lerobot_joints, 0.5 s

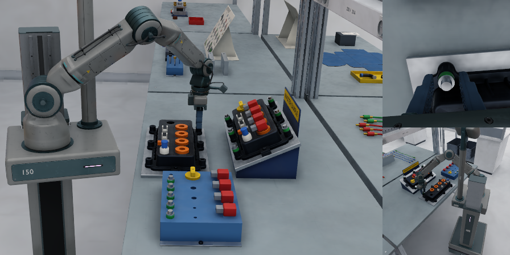R joints -84 50 33 86 -31 53 51, -91 563 55, 0 -1 -100, 97 -25 0, 33. Torso joints 555. Base. Camera 1747 -28 780, -89 27 -36, 28 96 3
{"j1.pos": -83.9, "j2.pos": 50.3, "j3.pos": 32.9, "j4.pos": 86.4, "j5.pos": -31.2, "j6.pos": 53.0, "j7.pos": 51.1, "grip.pos": 30, "t1.pos": 555.5, "forward.pos": 0.0, "left.pos": 0.0, "turn_left.pos": 0.0}

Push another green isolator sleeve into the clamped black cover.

{"j1.pos": -79.6, "j2.pos": 45.4, "j3.pos": 36.2, "j4.pos": 88.8, "j5.pos": -30.1, "j6.pos": 56.2, "j7.pos": 49.4, "grip.pos": 33, "t1.pos": 556.1, "forward.pos": 0.0, "left.pos": 0.0, "turn_left.pos": 0.0}
